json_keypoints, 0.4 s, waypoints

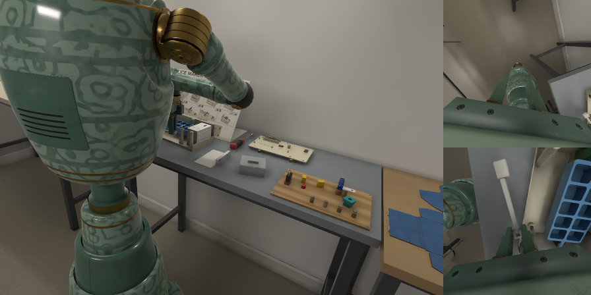R 347 -59 934, 0 0 -100, 100 2 0, 17. L 254 387 1023, 0 0 -100, 61 -79 0, 38. Base. Camera -573 -494 1332, 88 21 -42, 26 -96 7
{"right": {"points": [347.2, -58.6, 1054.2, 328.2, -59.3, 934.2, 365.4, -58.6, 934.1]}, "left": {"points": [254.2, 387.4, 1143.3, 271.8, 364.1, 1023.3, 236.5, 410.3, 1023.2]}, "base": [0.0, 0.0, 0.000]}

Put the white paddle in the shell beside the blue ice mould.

{"right": {"points": [377.1, -68.0, 1042.0, 367.9, -64.7, 922.0, 386.9, -71.1, 922.1]}, "left": {"points": [254.1, 387.6, 1143.3, 271.8, 364.2, 1023.4, 236.5, 410.4, 1023.3]}, "base": [0.0, 0.1, 0.000]}
